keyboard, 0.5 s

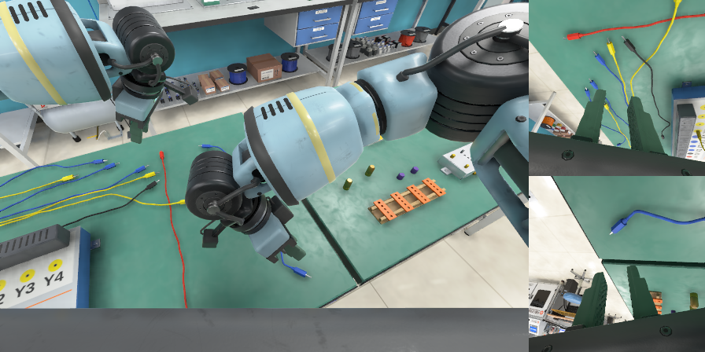R 55 407 160, 58 81 -8, -35 34 87, 24. L -278 327 390, -44 90 4, -5 2 -100, 26. Base. Head 0 51. Camera 1365, 0 78 63, 100 0 0

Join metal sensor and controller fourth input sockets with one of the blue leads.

B 12 0 -9.1
